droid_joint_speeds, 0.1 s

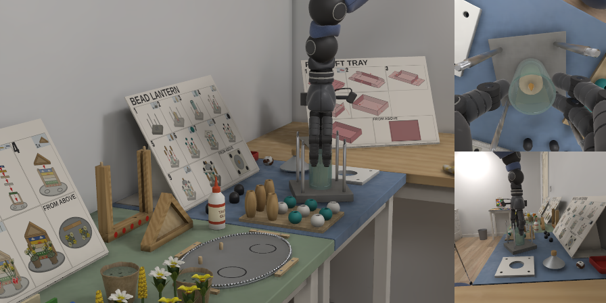R joints -14 118 -9 121 -55 12 43, 518 -617 104, 0 1 -100, 12 99 1, 53, tips 0 -38 176, 15 38 178, -15 38 178. Torso joints 643. Base. Camera 729 1198 538, 1 -97 -23, -100 -1 -2

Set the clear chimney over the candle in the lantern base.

[0.00, 0.00, 0.00, 0.00, 0.00, 0.00, 0.00, 0.60, 0.000, -0.023, -0.001, 0.000, 0.023, 0.000, 0.000, 0.023, 0.000, 0.000, 0.000, 0.000, 0.00]
